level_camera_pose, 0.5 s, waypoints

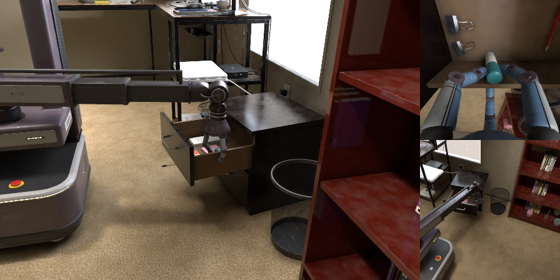R 30 594 1128, 0 100 0, 99 1 -11, 34, tips 0 -14 147, 22 15 149, -29 17 147. Camera 675, 0 43 90, 100 -1 0
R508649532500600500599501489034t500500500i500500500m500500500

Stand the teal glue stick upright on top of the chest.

R508640532500600500599500489019t500506497i496495498
